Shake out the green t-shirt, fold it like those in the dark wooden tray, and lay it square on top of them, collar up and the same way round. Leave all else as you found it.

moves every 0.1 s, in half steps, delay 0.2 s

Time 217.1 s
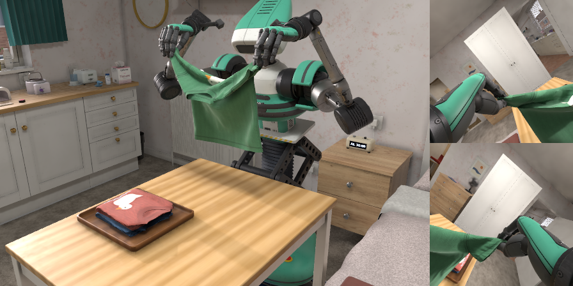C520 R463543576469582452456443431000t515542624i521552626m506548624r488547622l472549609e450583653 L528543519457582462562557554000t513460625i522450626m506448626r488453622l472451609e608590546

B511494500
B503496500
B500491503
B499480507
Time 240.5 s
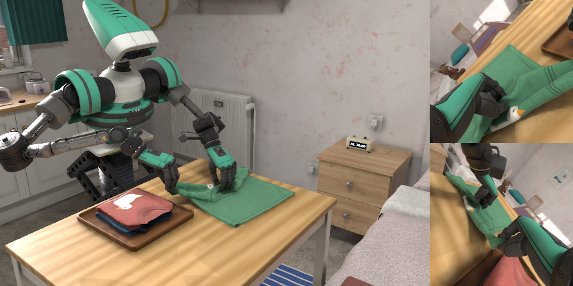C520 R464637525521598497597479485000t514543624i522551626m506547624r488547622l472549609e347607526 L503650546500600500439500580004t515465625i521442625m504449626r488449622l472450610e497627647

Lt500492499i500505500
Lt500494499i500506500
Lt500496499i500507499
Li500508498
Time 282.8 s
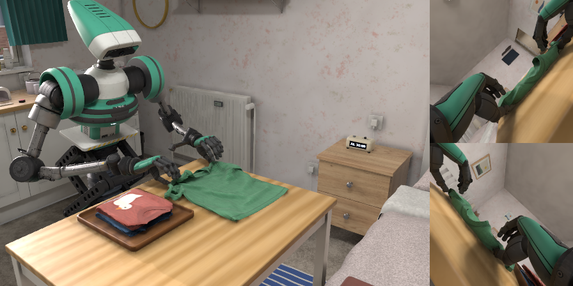C520 R463647557571558461562422497030t515524624i521571626m504568625r487566622l472570610e329643578 L497647597549558435488578561030t515476624i521431625m504430625r488433622l472429609e446642724

hold
hold
hold
hold
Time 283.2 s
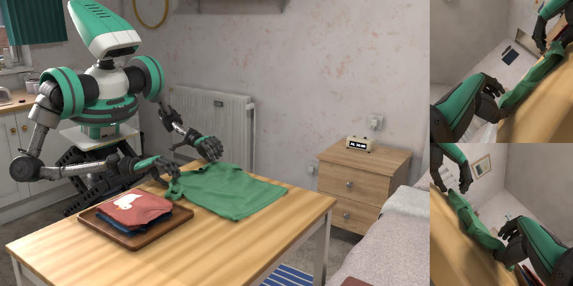C520 R463647557571558461562422497032t515523624i521570625m504570625r487570622l472573609e329643578 L497647597549558435488578561032t515477624i521430625m504430625r487430621l473428610e446642724

R495500502 L494500504
R487498506 L490500511
R481498510e480492501 L486498516
R479496511501500503500e479488494 L487496519502502501500
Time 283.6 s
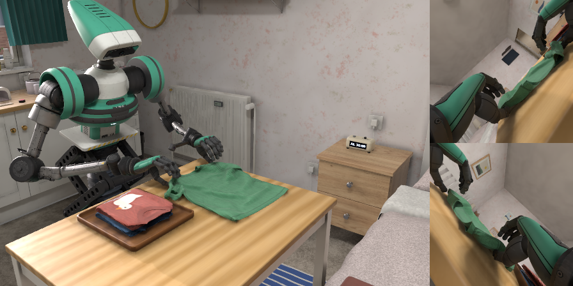C520 R463647557571558461562422497032t515523624i521570625m504570625r487570622l472573609e328643578 L497647597549558435488578561032t515477624i521430625m504430625r487430621l473428610e446642724

R481496512504498506500e479478475 L487496519505502504500e523474530
R482492508507496511500e483468453 L488492517509502510500e548460532
R483486507508496513500e486456438 L488486515513504511500
R481482506511496517500e490450433 L488480515515504512500
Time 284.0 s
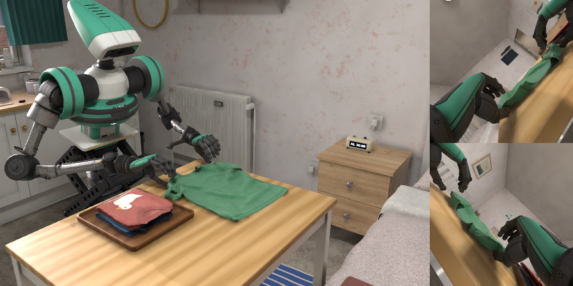C520 R459647559571560462564423497032t515523624i521570625m504570625r487570622l472573609e324641577 L494647601548559436488577562032t515477624i521430625m504430625r487430621l473428610e446639729

R484480503510496519500e497448433 L493478512517504512500
R489480500510496519500e504448436 L497480509516504514500
R495478496508494518500e509448441 L502480505517506512500
R498480493508494518500e511450447 L503480503517508512500
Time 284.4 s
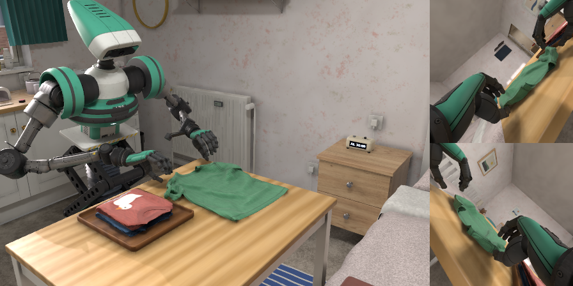C520 R455644561564570468572431494032t515523624i521570625m504570625r487570622l472573609e322631564 L492644604542569441483569570032t515477624i521430625m504430625r487430621l473428610e459628734

R498478493509492516500e511450451 L508478503515508512500
R499478491511492517500 L508478501515508512500
R500476489511492517500 L508478501515508512500
R502476488509492516500 L511476500515508512500
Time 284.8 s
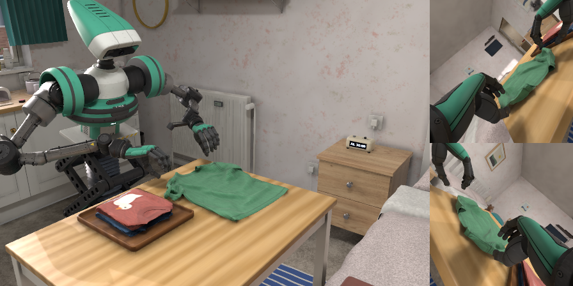C520 R454640560556579475580441493032t515523624i521570625m504570625r487570622l472573609e324621553 L493640605533579448481559578032t515477624i521430625m504430625r487430621l473428610e473615735

R504478489508492518500 L511478500517508512500
R505478487508492518500 L513478498517508512500
R505476487509492516500 L513480498515508512500
R505480487511492517500 L513480498515508512500
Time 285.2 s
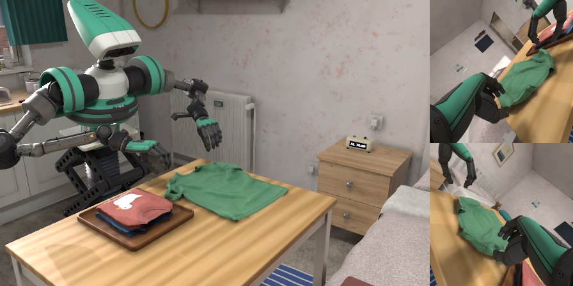C520 R454636558547587484587451494032t515523624i521570625m504570625r487570622l472573609e328612546 L495636606523587456481549585032t515477624i521430625m504430625r487430621l473428610e481604733

R507480488511492517500 L514482497515508512500
R507482488509492516500 L513482494515508512500
R507486486508494518500 L513486494517508512500
R510490484508494518500 L515488495515508512500
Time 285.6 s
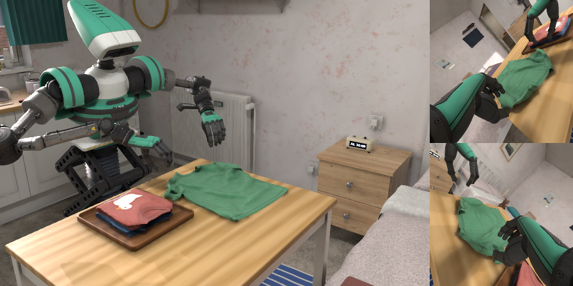C520 R454632555537593492593463496032t515523624i521570625m504570625r487570622l472573609e332607541 L498632605514592465482537591032t515477624i521430625m504430625r487430621l473428610e485601730

R512492485507492517500 L515492493516508510500
R512492483503490516500 L518494492517510506500
R515494482500488517500 L520494486516510502500
R518494479498488516500 L523494483516510502500
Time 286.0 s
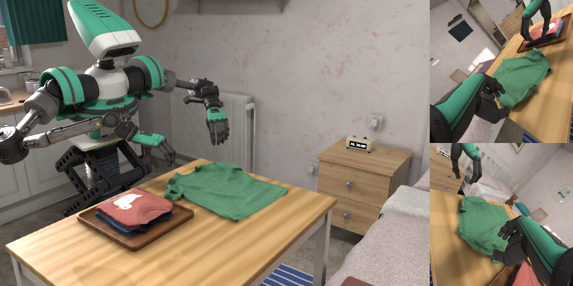C520 R456630553525597499597475499032t515523624i521570625m504570625r487570622l472573609e338606539 L500630604505597475485526595032t515477624i521430625m504430625r487430621l473428610e488603723

R523496477498490516500 L526494482516512502500
R524496475498490516500 L528494481516512502500
R523496477499490515500 L526496480515510501500
R522496480500492513500 L524498481513508500500
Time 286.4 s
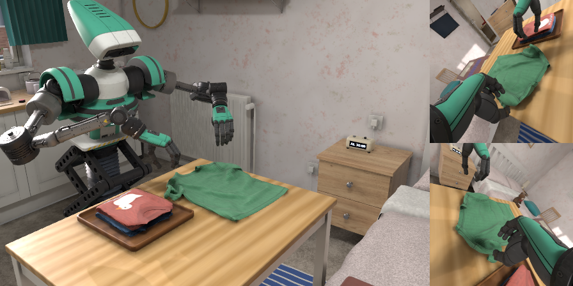C520 R459629548514599500599486507032t515523624i521570625m504570625r487570622l472573609e348606538 L505629602501599487492513599032t515477624i521430625m504430625r487430621l473428610e491605713

R519498483498492510500 L521498484511506500500
R514498486497494509500 L515498488509506499500
R510498489497496508500 L510498491506504500500
R508498495501498504500 L509498493504502499500
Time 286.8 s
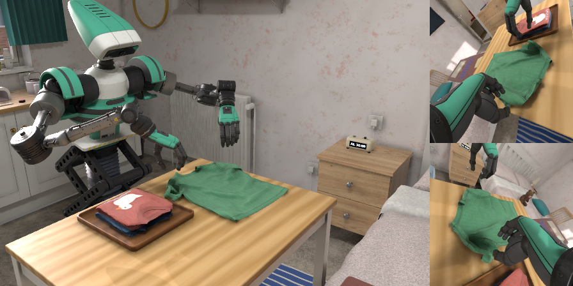C520 R463629544504600501599496514032t515523624i521570625m504570625r487570622l472573609e358605537 L510629598500600496499504600032t515477624i521430625m504430625r487430621l473428610e494606703

R503500497 L505500498502502501500
R501500498500500500500
L498498499500500500500
L498498499
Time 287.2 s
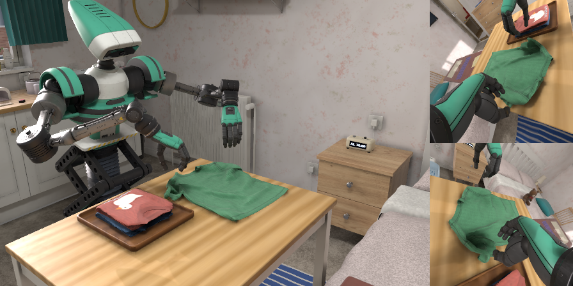C520 R465629542500600500599500516032t515523624i521570625m504570625r487570622l472573609e361605537 L512629597500600500501500600032t515477624i521430625m504430625r487430621l473428610e495605699

hold
Rt500496500i500504500m500504500r500504500l500504500 Lt500502500i500498500m500497500r500497500l500497500
Rt500493500i500507500m500507500r500508500l500508500 L502500501500498500500
R498500499498502499500m500507500 L502500501500494500500
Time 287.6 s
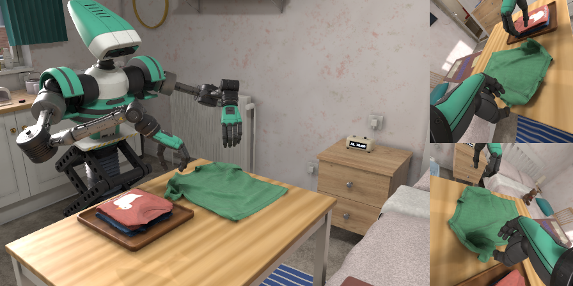C520 R465629542500600500599500516032t515523624i521570625m504570625r487570622l472573609e361605537 L512629597500600500501500600032t515477624i521430625m504430625r487430621l473428610e495605699

R496500499498504499500 L504500501500492500500
R494500498497504501500t500498500 L504500501500490500500
R494502498496506501500 L504500499500488500500
R494502498496508501500 L506500500500484500500
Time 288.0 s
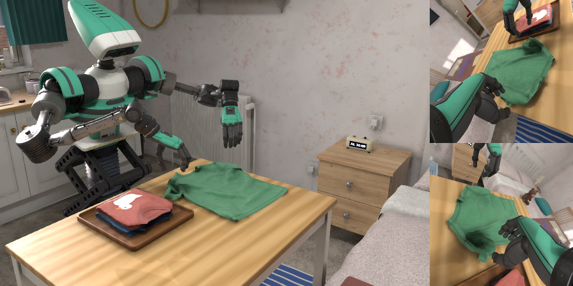C520 R465629542500600499599500514045t515517624i521577625m504577625r487578622l472580609e361605537 L512629597500600500498500600036t515479624i521428625m504427625r487427621l473425610e495605699

R492504497496508501500 L506502500500482500500
R491506497496508501500 L506504500500480500500
R491510497494510500500 L506504500500478500500
R492510497494510500500 L508506501500478500500
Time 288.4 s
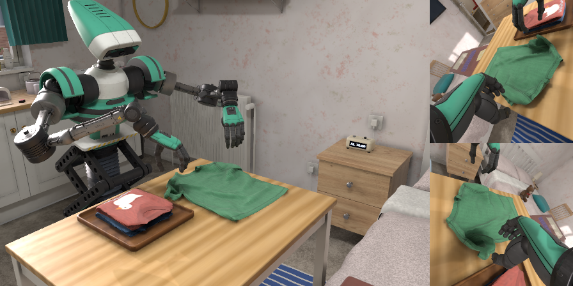C520 R463629541500600497600501510047t515516624i521577625m504578625r487578622l472580609e359605537 L513629597500600500488500599036t515479624i521428625m504427625r487427621l473425610e495605700

R494512498494510500500 L509506499500478500500
R494512498496510501500 L507508498501478498500
R492514497496510501500 L505510498501480498500
R494514498494508500500 L505512498500480500500
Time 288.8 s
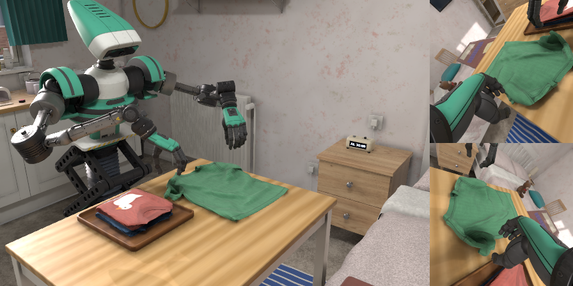C520 R462631541499600492600501503047t515516624i521577625m504578625r487578622l472580609e357605537 L515630597500600500472500596036t515479624i521428625m504427625r487427621l473425610e495606700

R494516498494508498500 L507512498500478500500
R496518499496510499500 L507512498500478500500
R496518499496510501500 L505514498500478500500
R496518499494510500500 L506514496500480500500
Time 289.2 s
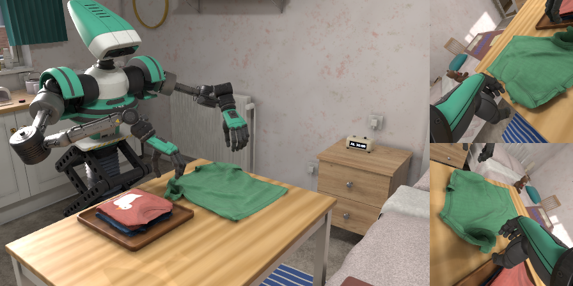C520 R461635540499599489600500496047t515516624i521577625m504578625r487578622l472580609e355606537 L516633596500600500458500591036t515479624i521428625m504427625r487427621l473425610e494607700

R498518499494510500500 L506516496500480500500
R498520499494510500500 L506516496500478500500
R498522499496506501500 L505518498500478500500e500502494
R498522499497504501500 L505520498500480500500
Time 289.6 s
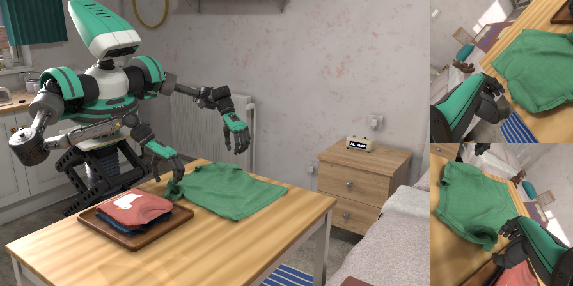C520 R460639539498599485599500489047t515516624i521577625m504578625r487578622l472580609e355607538 L518636595500600500445500584036t515479624i521428625m504427625r487427621l473425610e494608698

R498524499 L506522496501482498500
R500526500 L504524495500484500500
R500528500 L504532495500490500500
R500526500 L503538497
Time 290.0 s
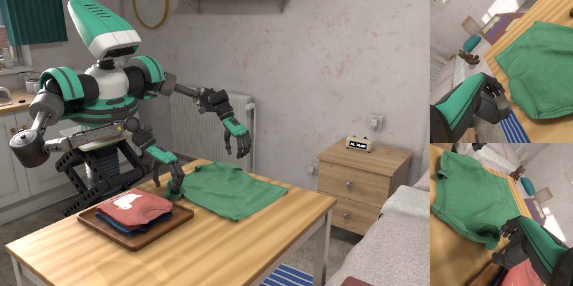C520 R460643539497599483599500485047t515516624i521577625m504578625r487578622l472580609e354609538 L519640595500600500433500575036t515479624i521428625m504427625r487427621l473425610e494609697

R499522502 L503540497
R499518502 L501536496
R500514500 L501528498
R500510500 L501518498
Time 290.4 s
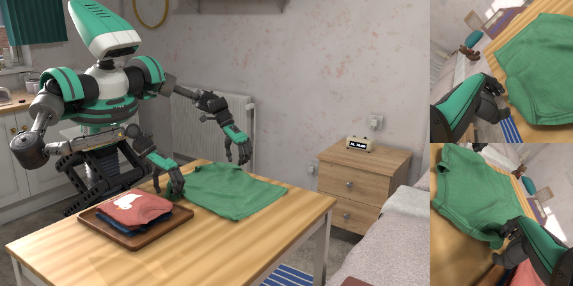C520 R460649539497599483599500485047t515516624i521577625m504578625r487578622l472580609e354611539 L520647594500600500430500572036t515479624i521428625m504427625r487427621l473425610e492612696

L500508500
hold
hold
Rt500501500r500499500 Li500501500l500499500
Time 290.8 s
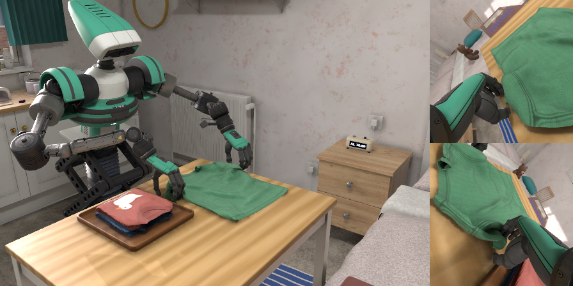C520 R460651539497599483599500485047t515516624i521577625m504578625r487578622l472580609e354612540 L520652593500600500430500572036t515479624i521428625m504427625r487427621l473425610e492614696

Rt500505500i500496500m500495500r500495500l500496500 L499500497t500495500i500505500m500505500r500504500l500503500
L497502497
Rt500504500i500496500m500495500r500494500l500496500 L495502496i500505500m500505500r500504500
Rt500504500i500496500m500495500r500494500l500496500 L495500496t500496500i500506500m500505500r500504500l500504500
Ri500496500m500495500r500494500l500496500 L497500497m500505500r500504500l500504500
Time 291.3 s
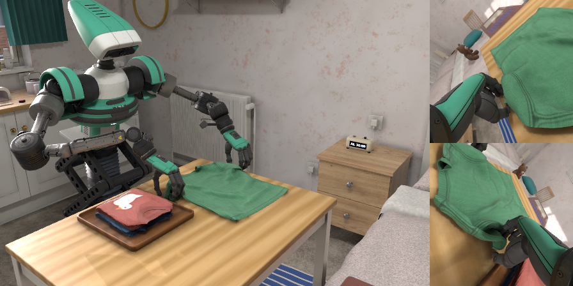C520 R460651539497599483599500485040t515520624i521574625m504574625r487575622l472577609e354612540 L520652593500600500430500572029t515475624i521432626m504431625r487430621l472427610e492614695

Rt500503500i500496500m500495500r500494500l500496500 Lt499497500i500506500m500505500r500504500l500505500
Rt500503500i500496500m500495500r500494500l500495500 Lt499497500i500506500m500505500r500504500l500505500
Rt500503500i500496500m500495500r500494500l500495500 Lt500496500i500506500m500505500r500504500l500506500
Rt500504500i500496500m500495500r500494500l500495500 Li500506500m500505500r500504500l500506499
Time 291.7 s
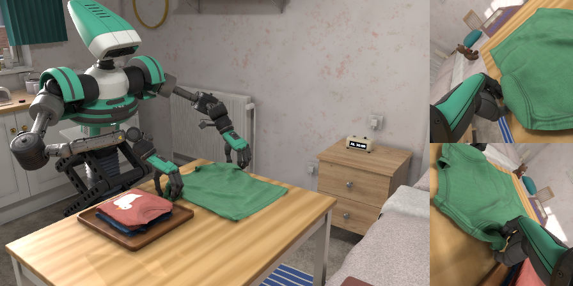C520 R460651539497599483599500485031t515523624i521570625m504569625r487568622l472573609e354612540 L519652592500600500430500572019t515472624i521438626m504437625r487434621l472431610e492614695

Rt500504500i500496500m500495500r500494500l500495500 Lt500496500i500506500m500505500r500504500l500506499
Rt500504500i500496500m500495500r500494500l500494500 Lt500496500i500506500m500505500r500504500l500506500
Rt500504500i500496500m500495500r500494500l500494500 Lt500496500i500507499m500505500r500504500
Rt500504500i500496500m500495500r500494500l500494500 Lt500496500i500507498m500505500r500505500l500505500
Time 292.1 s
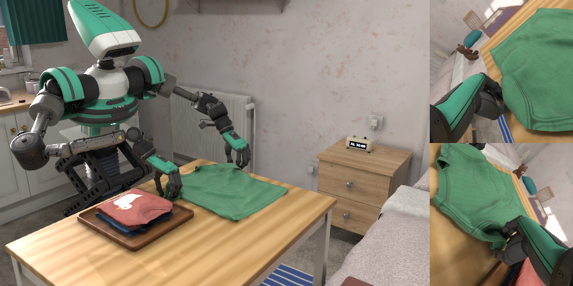C520 R460651539497599483599500485022t515527624i521565625m504563625r487560622l472567609e354612540 L519652592500600500430500572009t515468624i521445626m504443625r487439621l472439609e492614695

Rt500504500i500496500m500495500r500494500l500494500 Lt500495500m500505500r500505500l500506500
Rt500504500i500496500m500495500r500494500l500494500 Lm500506500r500505500l500506500
Rt500505500i500496500m500494500r500494499l501494500 Lt500493500r500505500l501505500
Rt500505500i500496500m500494500l501494500 Lr500505500l501504500
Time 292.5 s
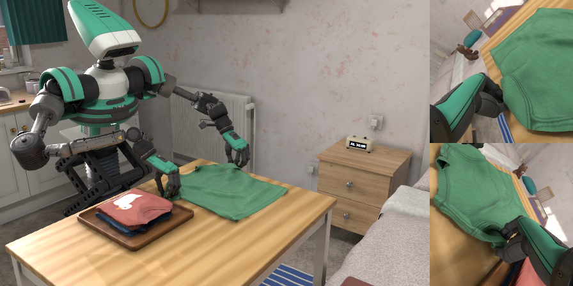C520 R460651539497599483599500485012t515532624i521560625m504556626r487553622l472559610e354612540 L519652592500600500430500572001t515465625i522450626m504449626r487445621l472445609e492614695

Rt500505500i500495500m500494500l500494500 Lt502481493i498510496m501505497r500506500
Rt500505500i500495500m500495499 Lt505466484i497519492m501509495
Rt500506500i500495500 Lt507456473i496527486m501512493
Rt500507499i500494499 Lt507458475
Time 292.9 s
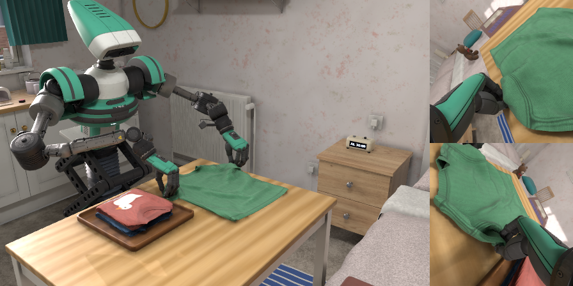C520 R460651539497599483599500485002t515536625i521556625m504550626r487547621l472552610e354612540 L519652592500600500430500572000t514462626i522448626m504454625r487451622l473450610e492614695

Rt500508499i500493498 Li496527486m502509494
Rt500505499i500496499 Lm501510494
Rt502521492i499489496m501494497
Rt504536482i498480491m502489494
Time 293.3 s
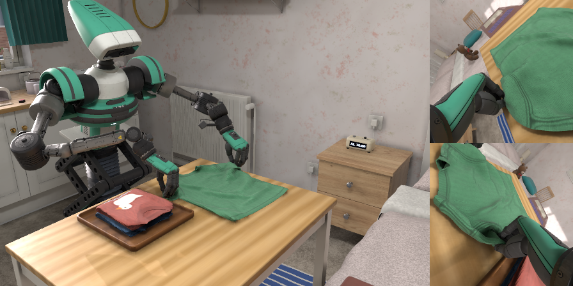C520 R460651539497599483599500485000t515538626i521553626m503549626r487547621l472550610e354612540 L519652592500600500430500572000t514458624i522447626m504455624r487454621l473451609e492614695

R500496500t506545473i497474487m502486492 L501496503
R500492500 L501492503
R498486499 L502488505
R498482499e498488495 L502486507
R497478501 L505482510
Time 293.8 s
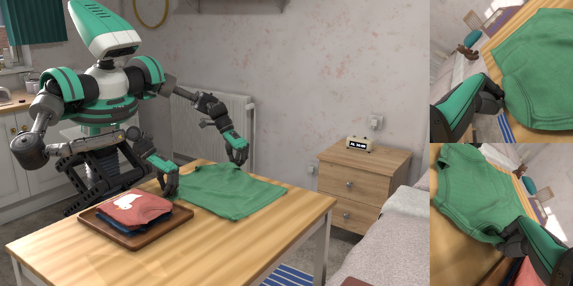C520 R460650539497599483599500485000t515540625i521554626m503549626r487547621l472550610e354611539 L519651593500600500430500572000t514458624i522447626m504455624r487454621l473451609e492614695

R496476501 L504480512
R494476500 L506480513
R492476497 L505480515
R489478494 L505480515
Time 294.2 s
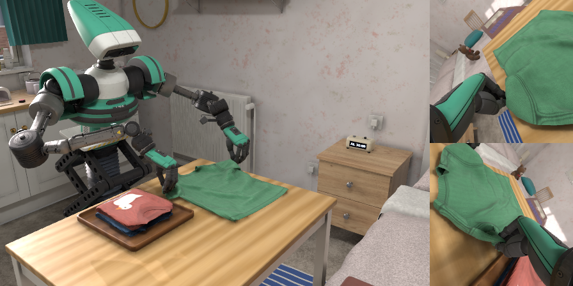C520 R459646539497599483599500485000t515540625i522554626m503549626r487547621l472550610e353609539 L520648595500600500430500572000t514458624i522447626m504455624r487454621l473451609e492612697

R486480493 L505480517
R484484492 L505484515
R484488490 L503488514
R488492491 L502490511
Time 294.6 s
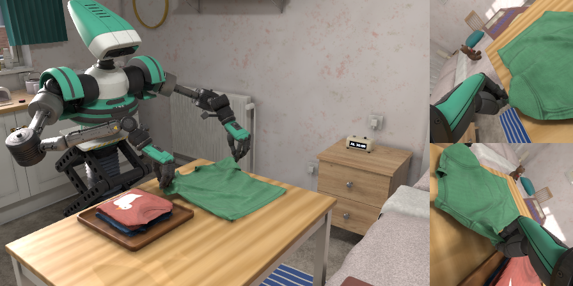C520 R457641538497598483599500485000t515540625i522554626m503549626r487547621l472550610e352607538 L521644598500600500430500572000t514458624i522447626m504455624r487454621l473451609e493611699

R491494495 L503494510
R494496498 L502496505
hold
hold
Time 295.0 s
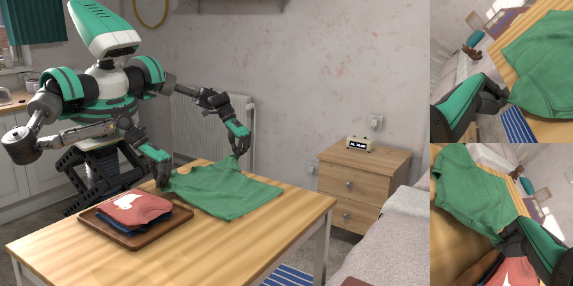C520 R455640536497599483599500485000t515540625i522554626m503549626r487547621l472550610e349606537 L522642600500600500430500572000t514458624i522447626m504455624r487454621l473451609e493610701

hold
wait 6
L499494502
L499490504501502498500
L496484505501504496500
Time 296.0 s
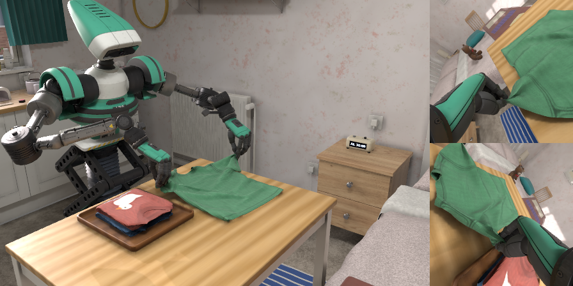C520 R454640536497599483599500485000t515540625i522554626m503549626r487547621l472550610e349606537 L522642600500600500430500572000t514458624i522447626m504455624r487454621l473451609e493610701

L494480506503504497500
R500500500500498500500 L492474504503506497500
L491472501504508495500
R498500499500496500500 L484468492504510495500
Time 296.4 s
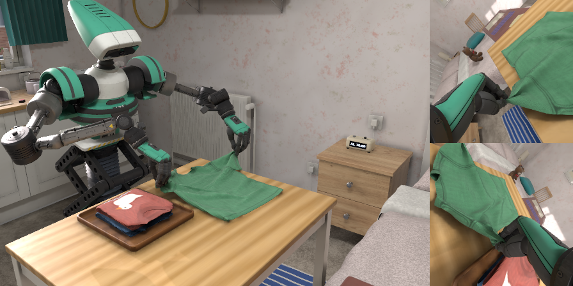C520 R454640536497599483599500485000t515540625i522554626m503549626r487547621l472550610e349606537 L521639601502600502432500573000t514457624i522447626m504455624r487454621l473451609e493609702

L476466483504510495500
R499500502501496498500 L471468475506512496500
L469470469506512496500e508488467
R500500500502496501500 L467478469504510495500
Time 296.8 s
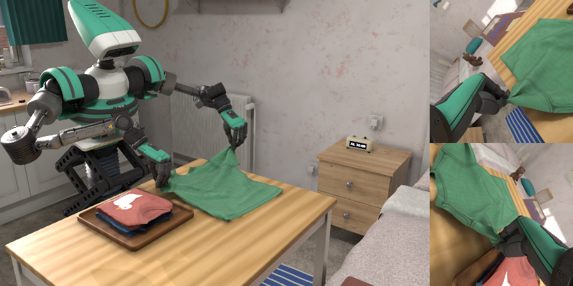C520 R454640536498599483599500487000t515540625i522554626m503549626r487547621l472550610e349606537 L518632599506600504437500578000t514457624i522447626m504455624r487454621l473451609e494607700

L467484469502510494500
R500500500500496500500 L466490471501510496500
L467490469503510497500
R497500501500496500500 L467492469503512497500
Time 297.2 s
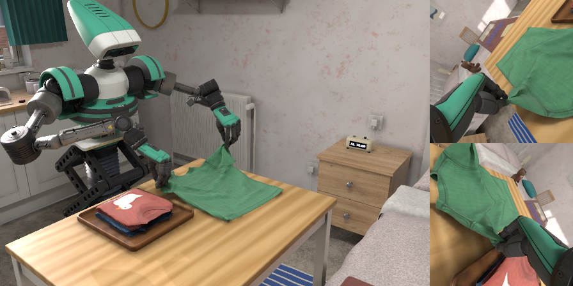C520 R454640536498599484599500490000t515540625i522554626m503549626r487547621l472550610e348606537 L511628593510599506444500583000t514457624i522447626m504455624r487454621l473451609e495605693

L465494468502512494500
R498498499502498501500 L465496468502510494500
R500498500502496501500 L465496468501510496500
L467500469501510496500
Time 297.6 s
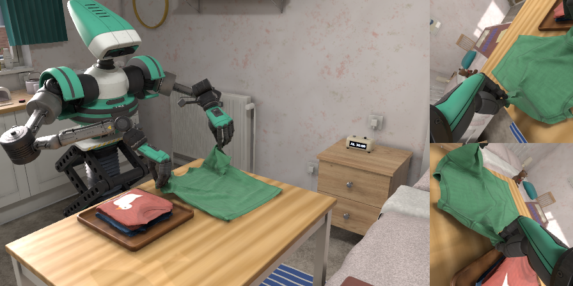C520 R454640537499599484600500492000t515540625i522554626m503549626r487547621l472550610e348606537 L504627586514599507450500587000t514456623i522447627m504455625r487454621l473451609e495606686

R499500502500496500500 L467504469502510494500
L467508469502510494500
R500500500501496498500 L467512469502510494500
R500500500 L466518471502510494500
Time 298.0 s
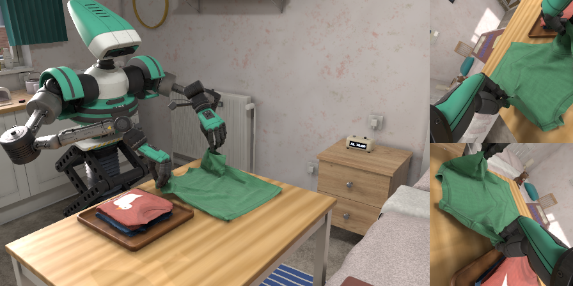C520 R454640537499599484600501495000t515540625i522554626m503549626r487547621l472550610e348606537 L498627579518598508457500590000t513456623i522447627m504455625r487454621l473451609e494606679

R498500499502498501500 L468520471502510494500
R497500501502496501500 L468522471501508496500
L472524473501508496500e494502475
R499500502500496500500 L471526475502510494500
